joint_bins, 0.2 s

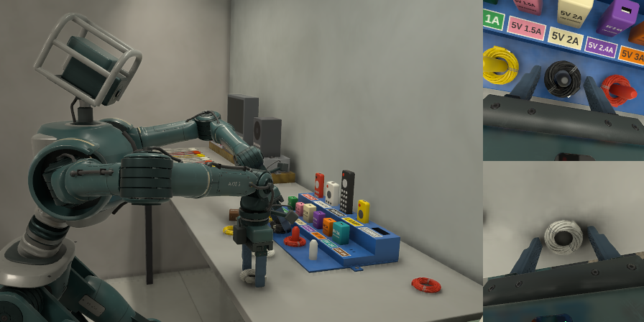R joints 110 52 -116 106 99 -78 35, 450 -252 8, 0 0 -100, 25 -97 0, 76. L joints 103 16 -106 90 -106 77 -88, 555 50 31, 45 12 -88, 25 -97 0, 72. Torso joints 244. Base. Camera 347 -1254 463, 7 98 -19, 100 -7 2

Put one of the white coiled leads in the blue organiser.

128 128 128 128 128 128 128 84 128 128 128 128 128 128 128 167 128 128 128 128
